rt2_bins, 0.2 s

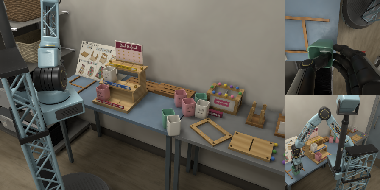R 197 571 149, 0 0 -100, -89 -46 0, 0, tips 0 -13 175, 30 9 177, 0 9 178, -30 8 178. Base. Camera -137 -1249 1020, 43 74 -52, 85 -52 -3

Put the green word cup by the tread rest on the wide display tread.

0 144 117 156 128 126 129 255 128 128 128 128 128 128 128 128 128 128 128 128 128 128 128
